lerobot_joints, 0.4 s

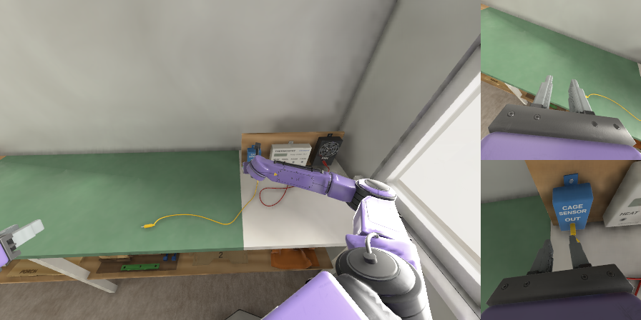R joints 50 66 119 109 5 79 49, 608 -364 107, 70 -27 -66, -36 -93 0, 34. L joints 107 95 81 133 47 54 25, 527 317 281, 84 -17 -52, -20 -98 0, 34. Torso joints 734. Base. Head -29 41. Camera 123 -41 658, 66 -36 -66, -48 -88 0
{"right_j1.pos": 50.2, "right_j2.pos": 65.6, "right_j3.pos": 118.9, "right_j4.pos": 109.1, "right_j5.pos": 5.2, "right_j6.pos": 79.2, "right_j7.pos": 49.2, "right_grip.pos": 36, "left_j1.pos": 107.3, "left_j2.pos": 94.9, "left_j3.pos": 80.9, "left_j4.pos": 133.3, "left_j5.pos": 47.4, "left_j6.pos": 53.9, "left_j7.pos": 24.9, "left_grip.pos": 36, "t1.pos": 734.5, "forward.pos": 0.0, "left.pos": 0.0, "turn_left.pos": 0.0, "pan.pos": -28.8, "tilt.pos": 41.3}

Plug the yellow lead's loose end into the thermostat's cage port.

{"right_j1.pos": 51.4, "right_j2.pos": 60.3, "right_j3.pos": 116.4, "right_j4.pos": 113.3, "right_j5.pos": 9.8, "right_j6.pos": 71.9, "right_j7.pos": 40.6, "right_grip.pos": 36, "left_j1.pos": 107.3, "left_j2.pos": 94.9, "left_j3.pos": 80.9, "left_j4.pos": 133.3, "left_j5.pos": 47.5, "left_j6.pos": 53.9, "left_j7.pos": 24.9, "left_grip.pos": 36, "t1.pos": 734.4, "forward.pos": 0.3, "left.pos": 0.0, "turn_left.pos": 0.0, "pan.pos": -28.7, "tilt.pos": 41.3}
